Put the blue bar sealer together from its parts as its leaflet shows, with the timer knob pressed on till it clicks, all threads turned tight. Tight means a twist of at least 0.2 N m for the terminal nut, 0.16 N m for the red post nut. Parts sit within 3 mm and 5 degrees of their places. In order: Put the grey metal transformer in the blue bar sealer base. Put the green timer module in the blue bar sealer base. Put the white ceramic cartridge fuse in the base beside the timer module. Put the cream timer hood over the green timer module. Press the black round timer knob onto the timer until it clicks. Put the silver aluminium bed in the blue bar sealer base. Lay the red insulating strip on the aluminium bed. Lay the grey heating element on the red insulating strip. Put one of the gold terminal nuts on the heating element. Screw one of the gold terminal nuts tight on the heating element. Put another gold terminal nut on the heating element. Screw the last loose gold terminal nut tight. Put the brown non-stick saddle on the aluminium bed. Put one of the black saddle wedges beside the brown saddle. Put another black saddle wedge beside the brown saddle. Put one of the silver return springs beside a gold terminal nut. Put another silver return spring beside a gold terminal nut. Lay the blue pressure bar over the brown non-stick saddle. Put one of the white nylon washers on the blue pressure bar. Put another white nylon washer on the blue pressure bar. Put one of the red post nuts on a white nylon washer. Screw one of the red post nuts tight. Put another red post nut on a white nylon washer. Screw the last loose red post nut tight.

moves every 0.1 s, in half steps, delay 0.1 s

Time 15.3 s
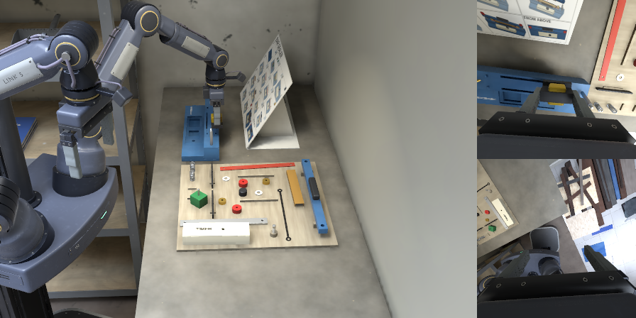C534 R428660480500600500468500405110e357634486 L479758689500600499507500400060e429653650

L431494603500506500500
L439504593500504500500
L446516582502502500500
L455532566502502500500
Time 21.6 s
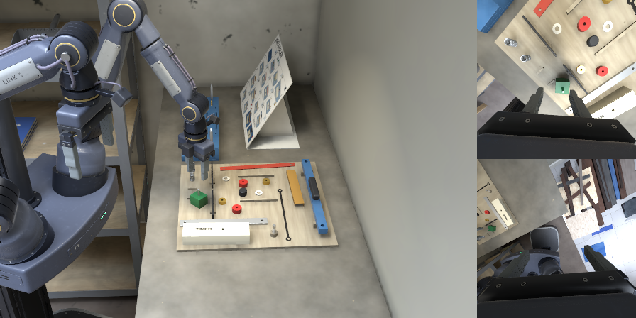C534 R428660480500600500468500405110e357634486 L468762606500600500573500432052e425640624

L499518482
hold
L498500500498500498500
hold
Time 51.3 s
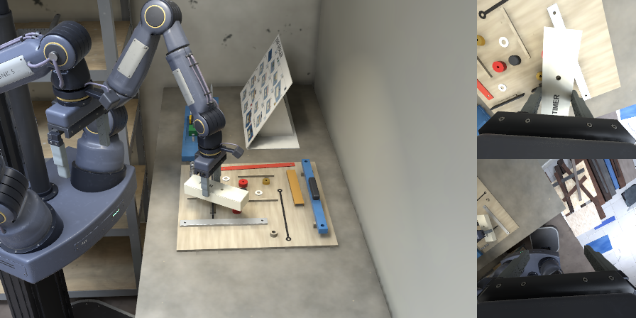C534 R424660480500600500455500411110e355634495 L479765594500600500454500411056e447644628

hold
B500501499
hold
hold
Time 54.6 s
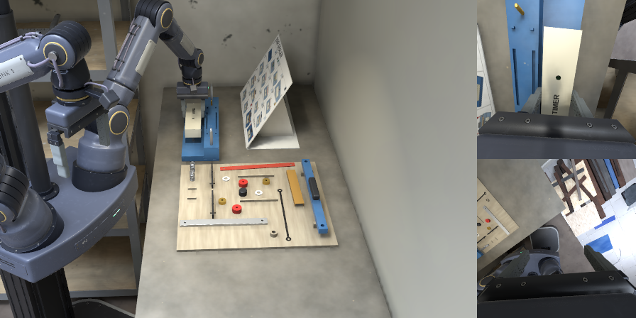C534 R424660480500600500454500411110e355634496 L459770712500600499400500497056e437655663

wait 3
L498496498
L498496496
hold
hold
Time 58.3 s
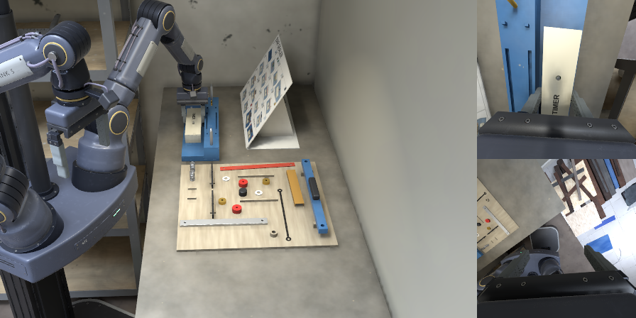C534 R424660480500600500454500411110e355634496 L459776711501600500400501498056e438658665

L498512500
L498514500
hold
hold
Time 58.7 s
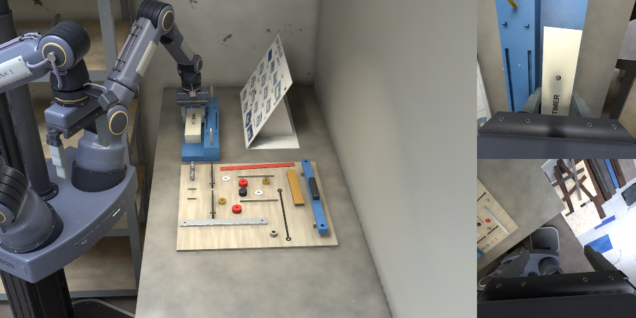C534 R424660480500600500454500411110e355634496 L459776711501600500400501498056e438658665

hold
L498508500
L498502500
L498498500
L498500500
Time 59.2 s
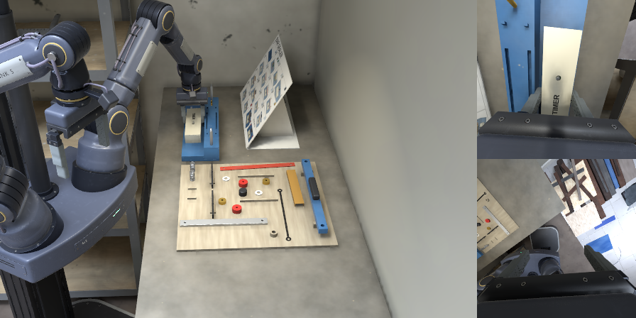C534 R424660480500600500454500411110e355634496 L459776711501600500400501498056e438658665

L498502500
L498504500
L498506500
L498510500
hold
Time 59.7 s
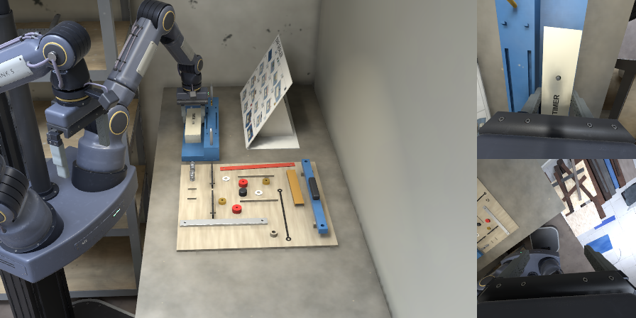C534 R424660480500600500454500411110e355634496 L459776711501600500400501498056e438658665

L498512500
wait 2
L498508500
L498504500
L498500498
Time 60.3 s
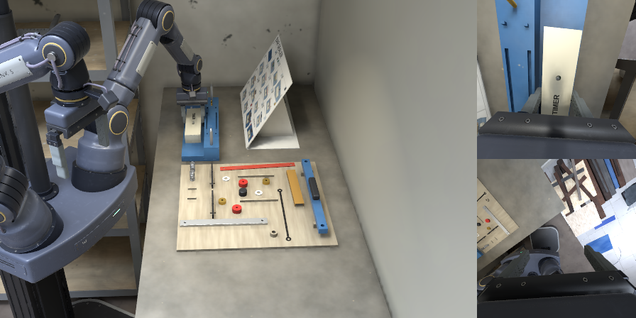C534 R424660480500600500454500411110e355634496 L459776711501600500400501498056e438658665

L498502498
L498504498
L498506498
L498508498
L498510498
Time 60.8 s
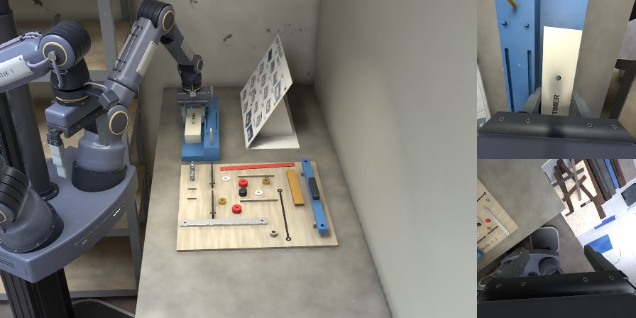C534 R424660480500600500454500411110e355634496 L459776711501600500400501498056e438658665

L498512498
hold
hold
hold
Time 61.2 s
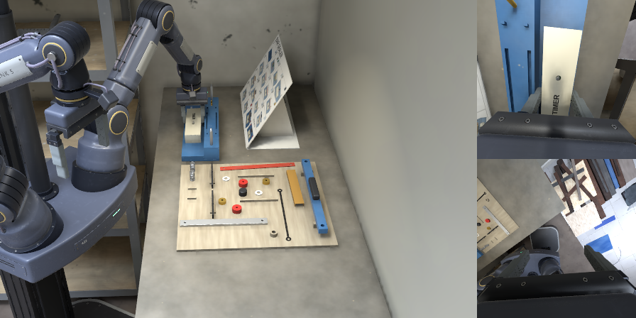C534 R424660480500600500454500411110e355634496 L459776711502600500400502498056e438658665

hold
L498508498
L500506498
hold
L496506496
hold
L496504498
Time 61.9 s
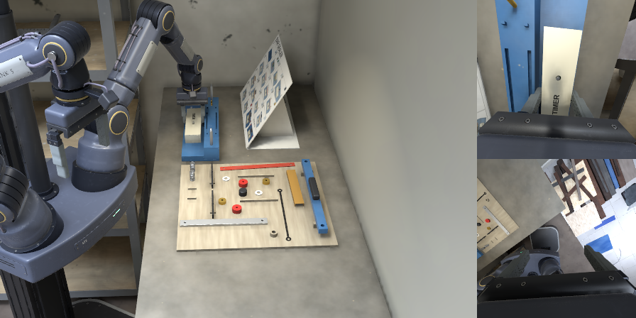C534 R424660480500600500454500411110e355634496 L459776711501600500400501498056e438658665

hold
L496504500
L496506500
L498506500
hold
L500504500
hold
L500504498
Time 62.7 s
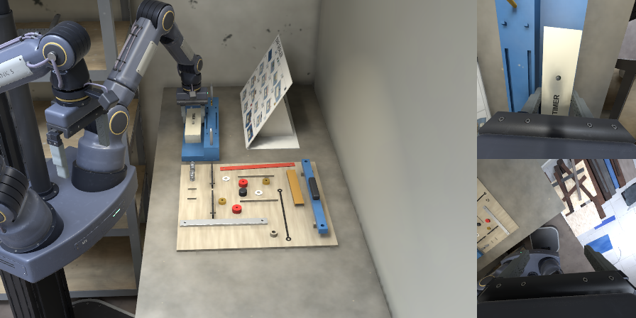C534 R424660480500600500454500411110e355634496 L459776711501600500400501498056e438658665

hold
L500504496
L500504494
L498504494
L496506494
L494504494
hold
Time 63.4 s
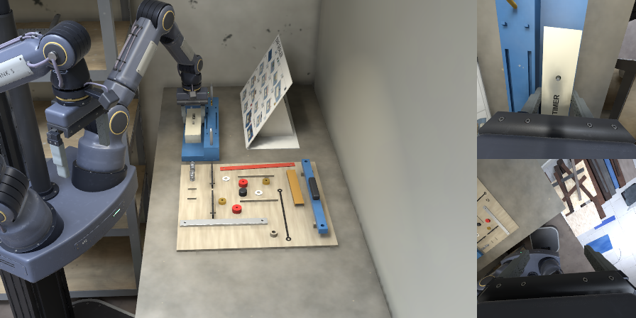C534 R424660480500600500454500411110e355634496 L459776711501600500400501498056e438657665

L492504497
L490506497
hold
L496502498
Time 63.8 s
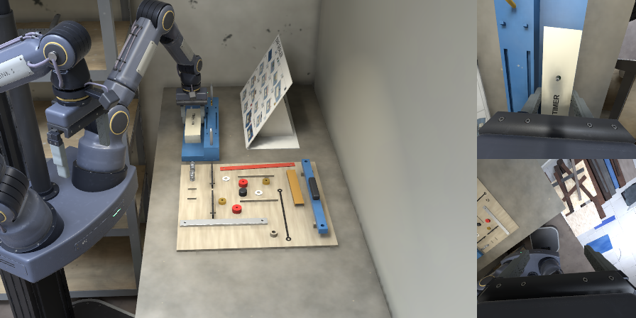C534 R424660480500600500454500411110e355634496 L459776711501600500400501497056e438658665

L496500498498500502500
L496502498
L496502498500500502500
L496504498500500504500
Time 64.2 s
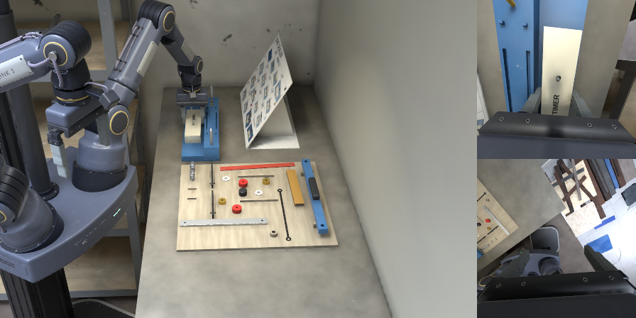C534 R424660480500600500454500411110e355634496 L459777711500600499400500497056e438658666

L496504498500500504500
L494504498500500504500
L494506498500500504500
L494504498500500506500
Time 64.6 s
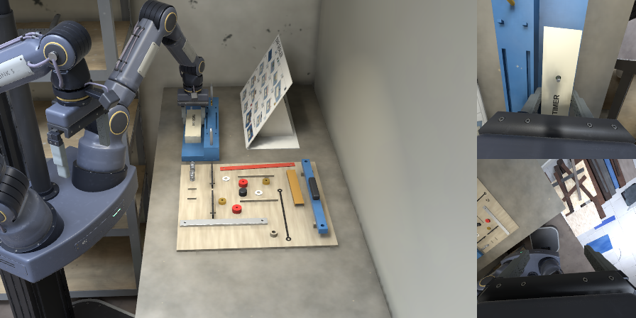C534 R424660480500600500454500411110e355634496 L459777711498600500400498497056e439659665

hold
hold
L494506498498500504500
L492506501
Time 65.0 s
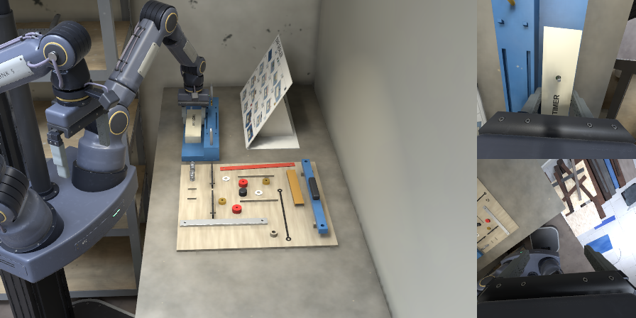C534 R424660480500600500454500411110e355634496 L459777711497600500400497497056e440659665

L492504499
L494504498
L494506496
L492504497
L490504497
hold
L488506497
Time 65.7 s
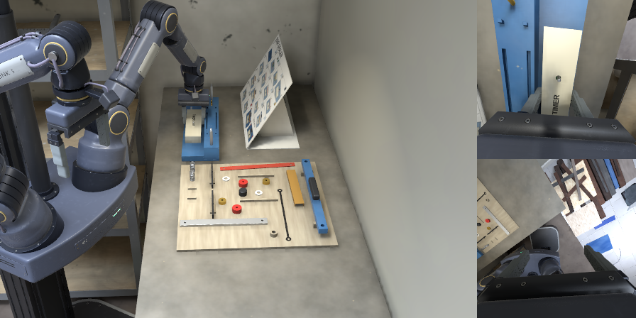C534 R424660480500600500454500411110e355634496 L459777711496600500400496497056e440659665

L488504499
hold
L486504501
L488506501
L490506503
L490504503
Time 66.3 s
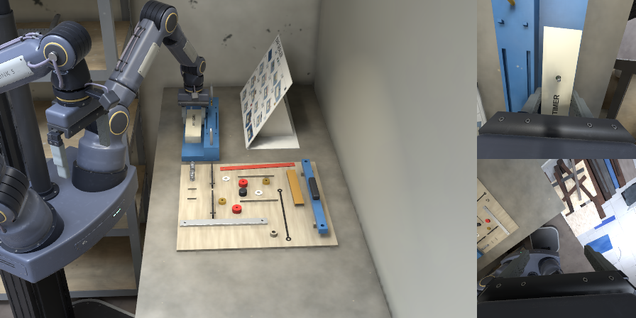C534 R424660480500600500454500411110e355634496 L459777711497600499400497497056e440659665

hold
L492504501
L494506500
L494504498
hold
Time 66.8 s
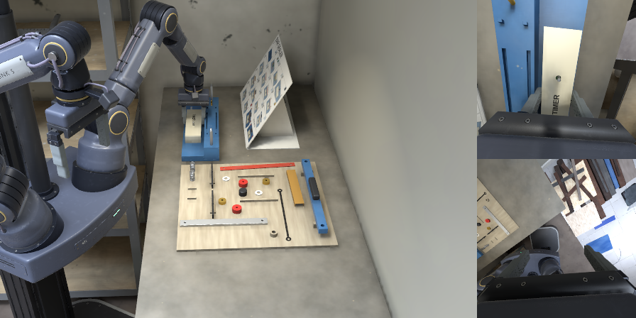C534 R424660480500600500454500411110e355634496 L459777711496600499400496497056e440659665

L494506496
L492506495
L491504493
hold
L489504493
L487506491
hold
L485504493
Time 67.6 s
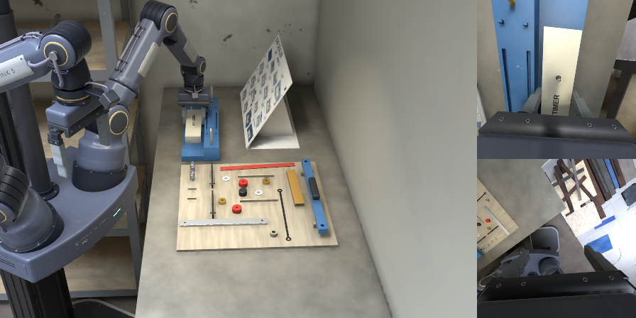C534 R424660481500600500454500411110e355634496 L459777711496600499400496497056e440659665

L498498498500500500500
hold
hold
hold
hold
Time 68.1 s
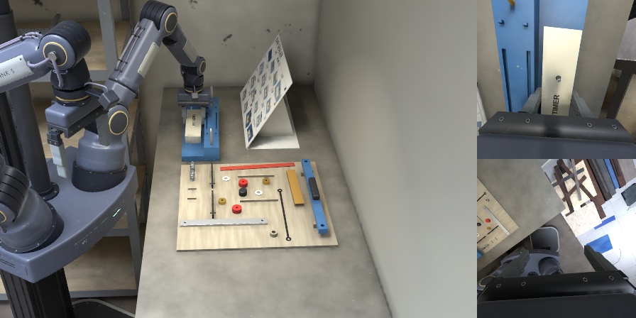C534 R424660480500600500454500411110e355634496 L459777711497600500400497497056e440659665

L496498498500500500510
L496498498500500500503
hold
hold
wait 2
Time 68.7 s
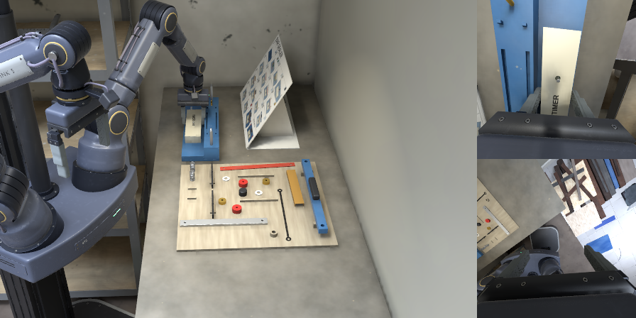C534 R424660480500600500454500411110e355634496 L459777711496600499400496497059e440659665

hold
L500472500
L500442498
L501418492
L505410480
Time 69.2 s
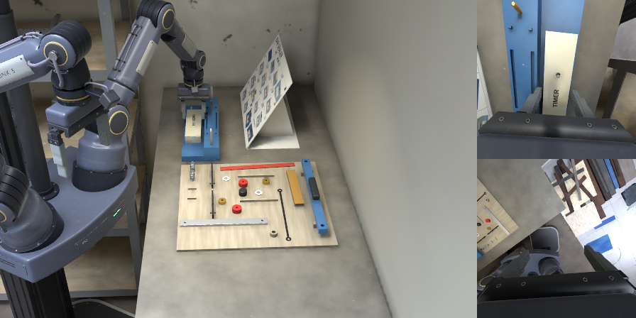C534 R424660480500600500454500411110e355634496 L459769711497600500400496497059e438655663

L515410461
L524420440
L534442417500496500500
L541464403500494498479
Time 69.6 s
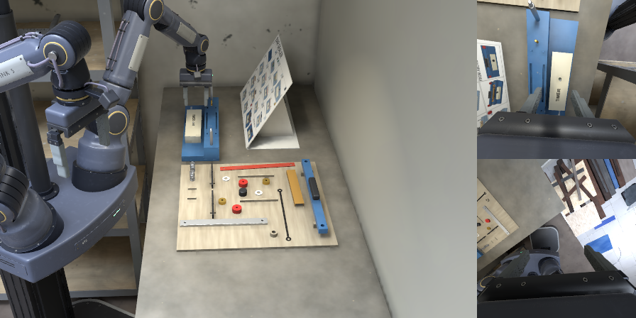C534 R424660480500600500454500411110e355634496 L463752701497600500400497497059e432645652

L546484390498492498500
L546500386498492500500
L549514382500490500500
L551522382500490498500
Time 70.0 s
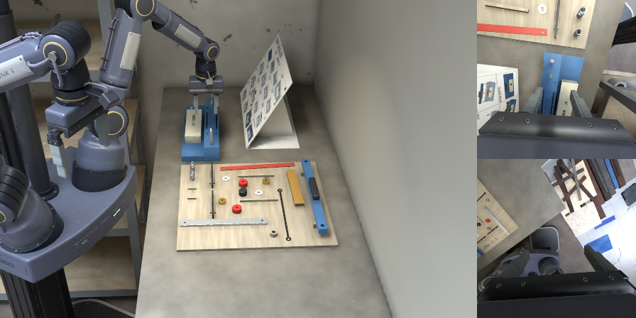C534 R424660480500600500454500411110e355634496 L474750678497600500400497491047e427639645

L551528380500490498500
L549532380500490498500
L551534378500490498500
L551532380500490498500
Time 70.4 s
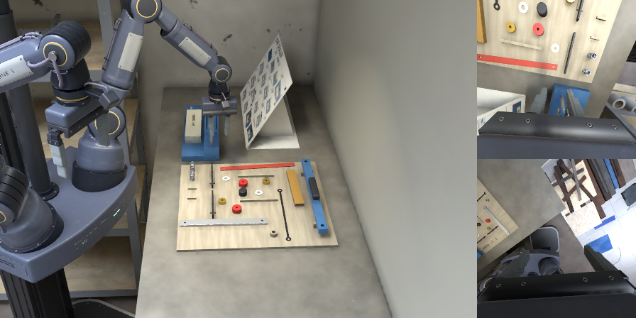C534 R424660480500600500454500411110e355634496 L485756653498600500401498484038e432640642

L551532380500490498500
L549532382500490498500
L548532386498490498500
L543532397498492498500
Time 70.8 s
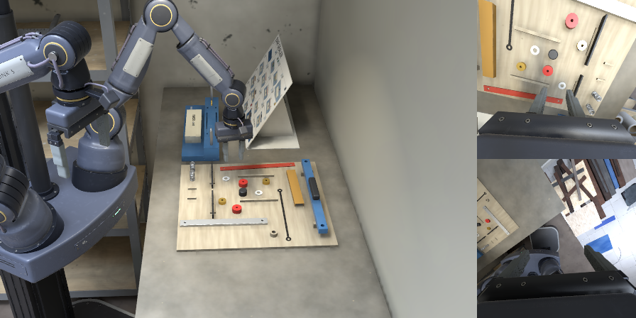C534 R424660480500600500454500411110e355634496 L497763628499600501403499477038e445645637

L531536426
L517536459500498498500
L505524486
L500508496
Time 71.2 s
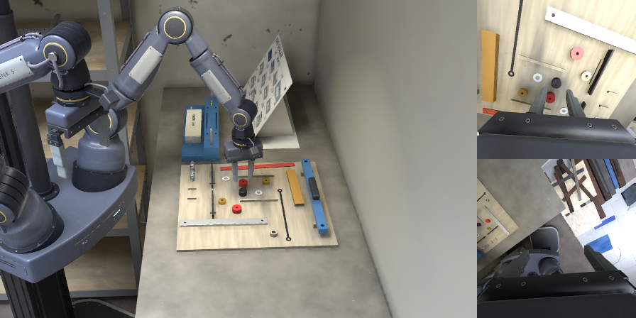C534 R424660480500600500454500411110e355634496 L503771614500600500403500474038e456651630

hold
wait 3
L498498502
hold
L498498502
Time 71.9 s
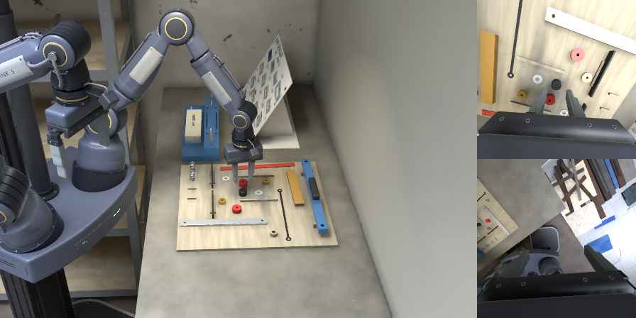C534 R424660480500600500454500411110e355634496 L503771614500600500403500474038e457651630

hold
hold
hold
L498520500
L498542500
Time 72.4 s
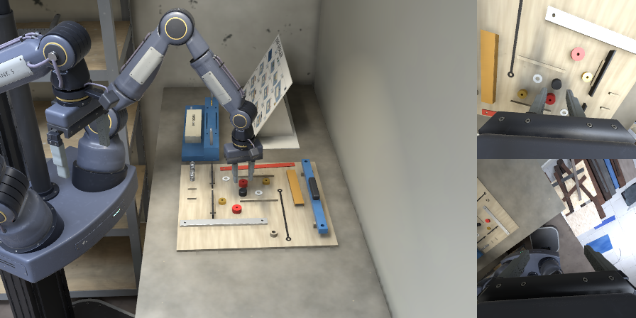C534 R424660480500600500454500411110e355634496 L503771614500600500403500474038e457651630

L498548500
L500538500
L498532500
L496528500
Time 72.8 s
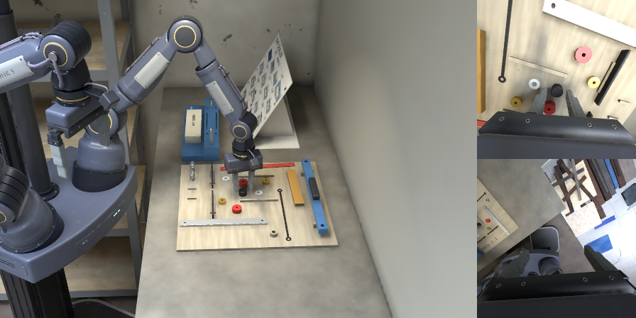C534 R424660480500600500454500411110e355634496 L503781614500600500403500474038e462656628

L498516500
hold
hold
L498498500500500500476
L498500500
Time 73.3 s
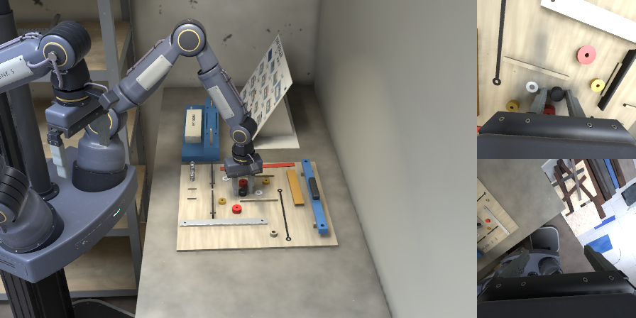C534 R424660480500600500454500411110e355634496 L503784614500600500403500474038e465658628

hold
hold
hold
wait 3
L494474502
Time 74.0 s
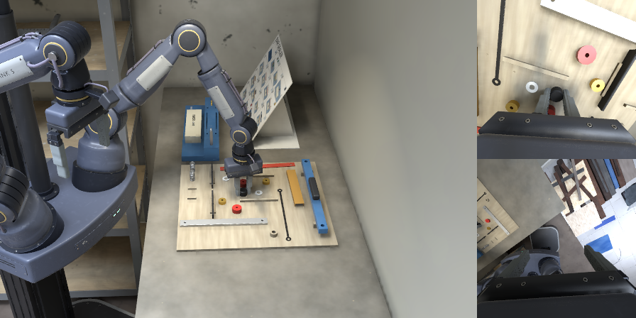C534 R424660480500600500454500411110e355634496 L503784614500600500403500474024e465659628

L487452509
L462444527500496500500
L433452549500494500500
L413466569500490500500
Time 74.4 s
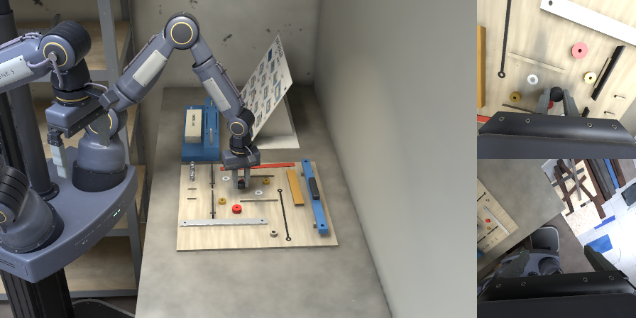C534 R424660480500600500454500411110e355634496 L500777616500600500404500473024e458653630

L405480577500486500500
L406486583500484500500
L410486587500484500500
L419486592500484502500
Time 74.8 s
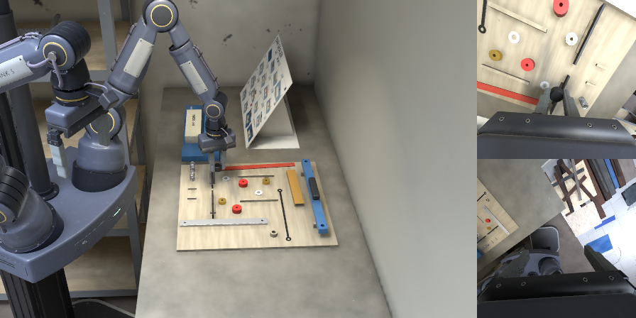C534 R424660480500600500454500411110e355634496 L480771632501600500407501464024e443644638

L423486602500484502500
L438486609500484500500
L448486614502484500500
L465486621502484502500
